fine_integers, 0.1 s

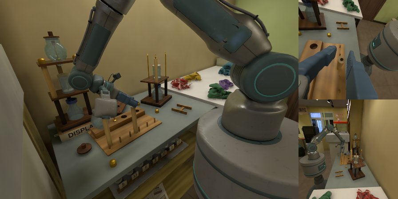R 344 308 180, 12 -76 -64, -99 -16 1, 34. Base. Camera -227 411 453, 87 -27 -41, -32 -95 -6
34355,30780,18017,18574,-15773,8596,3368,0,0,0

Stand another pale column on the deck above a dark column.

34404,30790,15845,18598,-15772,8585,3368,7,3,-1
